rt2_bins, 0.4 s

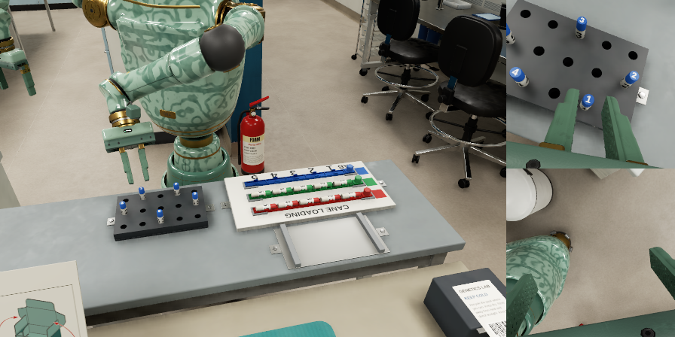R 320 -431 966, 0 0 -100, 0 -100 0, 110. L 515 163 924, 47 46 -75, 70 -72 0, 24. Base. Camera 1077 692 1457, -75 -32 -57, -39 92 0

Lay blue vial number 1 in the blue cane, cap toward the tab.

0 128 128 128 128 128 128 0 128 128 112 128 128 128 199 128 128 128
